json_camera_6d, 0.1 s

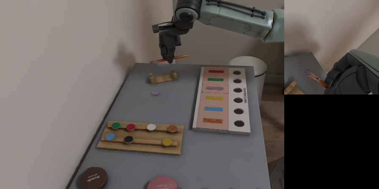R 99 -138 1012, 7 79 61, -24 -58 78, 3, tips 19 44 148, 30 67 150, 9 67 149, -14 52 68. Base. Camera 548, -11 -81 -58
{"arm": {"position": [0.099, -0.138, 1.012], "rotation": [-0.968, 0.198, -0.152, -0.241, -0.581, 0.778], "gripper": 0.003, "thumb": [0.019, 0.044, 0.148], "index": [0.030, 0.067, 0.150], "middle": [0.009, 0.067, 0.149], "ring": [-0.014, 0.052, 0.068]}, "base": [0.000, 0.000, 0.000]}

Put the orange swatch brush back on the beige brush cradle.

{"arm": {"position": [0.091, -0.126, 1.027], "rotation": [-0.992, 0.085, -0.093, -0.125, -0.577, 0.807], "gripper": 0.000, "thumb": [0.023, 0.067, 0.140], "index": [0.029, 0.055, 0.146], "middle": [0.007, 0.055, 0.144], "ring": [-0.014, 0.052, 0.068]}, "base": [0.000, 0.000, 0.000]}
